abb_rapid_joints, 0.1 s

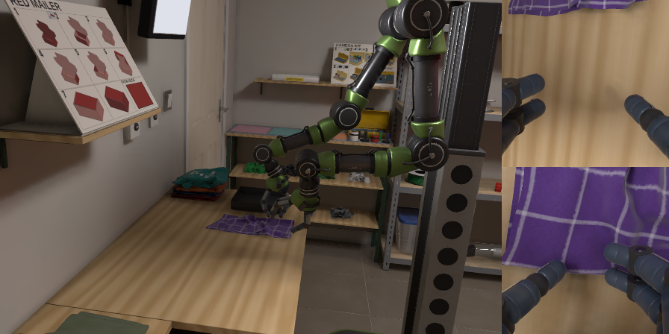R joints -13 20 49 11 -105 -8, 473 -72 40, 1 26 -97, 97 25 8, 31, tips 0 -25 145, 12 24 147, -12 23 147. L joints 5 -16 103 12 -94 -15, 412 182 112, 54 -28 -79, -83 -2 -56, 65, tips 0 42 145, 12 -41 147, -12 -41 147. Torso joints 798. Base. Camera 295 1584 678, 16 -95 -27, -98 -18 4
T_ROB_R: MoveAbsJ [-13.3,20.1,48.6,10.7,-104.8,-7.6], vmax, fine, tool0;
T_ROB_R: g_MoveTo 31.1;
T_ROB_R: Set_thumb [0.0,-24.7,145.1];
T_ROB_R: Set_index [11.5,23.7,146.5];
T_ROB_R: Set_middle [-11.5,23.2,146.6];
T_ROB_L: MoveAbsJ [5.5,-16.3,102.5,12.5,-94.3,-14.6], vmax, fine, tool0;
T_ROB_L: g_MoveTo 65.5;
T_ROB_L: Set_thumb [0.0,41.6,145.4];
T_ROB_L: Set_index [11.5,-41.0,146.6];
T_ROB_L: Set_middle [-11.5,-41.0,146.9];
Set_torso [798.3];
Set_base [0.0,0.0,0.0];

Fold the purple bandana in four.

T_ROB_R: MoveAbsJ [-13.5,21.2,45.4,10.7,-102.7,-7.8], vmax, fine, tool0;
T_ROB_R: g_MoveTo 31.4;
T_ROB_R: Set_thumb [0.0,-24.8,145.1];
T_ROB_R: Set_index [11.5,23.8,146.5];
T_ROB_R: Set_middle [-11.5,23.2,146.4];
T_ROB_L: g_MoveTo 66.1;
T_ROB_L: Set_thumb [0.0,41.9,145.4];
T_ROB_L: Set_index [11.5,-41.5,146.5];
T_ROB_L: Set_middle [-11.5,-41.3,146.9];
Set_base [-0.1,0.2,0.0];
